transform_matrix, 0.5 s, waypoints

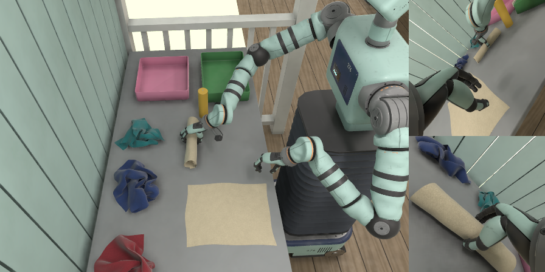R 598 -34 27, 18 -3 -98, 98 -12 18, 41, tips 13 10 105, 18 63 106, 4 64 105. L 330 179 108, 8 -3 -100, -96 28 -9, 29, tips 12 -19 105, 18 -60 105, 3 -60 106. Base. Camera 558 822 1067, -1 -65 -76, -100 4 -2
right matrix: 0.125 0.976 0.177 0.598 0.992 -0.123 -0.026 -0.034 -0.003 0.179 -0.984 0.027; gripper: 0.041; thumb: 0.013 0.010 0.105; index: 0.018 0.063 0.106; middle: 0.004 0.064 0.105
left matrix: -0.280 -0.957 0.081 0.330 -0.960 0.279 -0.026 0.179 0.002 -0.085 -0.996 0.108; gripper: 0.029; thumb: 0.012 -0.019 0.105; index: 0.018 -0.060 0.105; middle: 0.003 -0.060 0.106
base: 0.000 0.000 0.000

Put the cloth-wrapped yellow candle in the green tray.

right matrix: 0.125 0.976 0.177 0.599 0.992 -0.122 -0.026 -0.034 -0.003 0.178 -0.984 0.026; gripper: 0.026; thumb: 0.014 0.034 0.100; index: 0.017 0.049 0.102; middle: 0.004 0.056 0.103
left matrix: -0.280 -0.957 0.082 0.330 -0.960 0.279 -0.026 0.178 0.002 -0.086 -0.996 0.108; gripper: 0.028; thumb: 0.012 -0.019 0.104; index: 0.017 -0.060 0.105
